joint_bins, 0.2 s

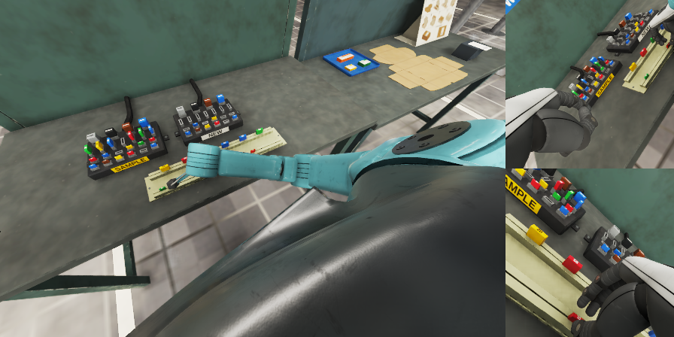R joints 34 18 -52 115 -4 -101 64, 460 -99 45, 6 -2 -100, 97 -24 6, 15, tips 15 31 124, 24 62 126, 7 61 126. L joints 78 93 -61 139 84 -63 25, 365 302 238, 0 0 -100, -91 42 0, 0, tips 33 -78 95, 29 -110 121, 6 -40 64. Torso joints 346. Base. Camera 110 -42 528, 43 -33 -84, -61 -80 0

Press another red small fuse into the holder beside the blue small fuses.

127 138 131 139 139 134 118 40 128 128 128 128 128 128 128 128 128 128 128 128 128 128 128 128 0 128 128 128 128 128 128 128 128 128 128 128 128 128
